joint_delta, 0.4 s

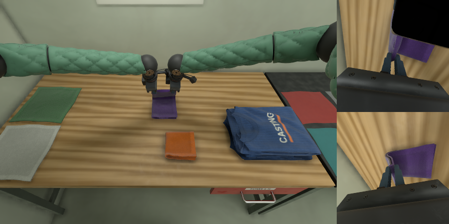R joints 92 29 -113 100 69 -60 -10, 820 -27 910, 31 7 -95, -95 1 -31, 11. L joints 87 35 -106 102 66 -64 -15, 819 74 908, 31 -7 -95, -95 -1 -31, 11. Torso joints 741. Base. Head 0 48. Camera 145 0 1498, 66 0 -75, 0 -100 0

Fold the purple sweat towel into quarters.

R492518477594324484645494 L490523473595330497632495 T497
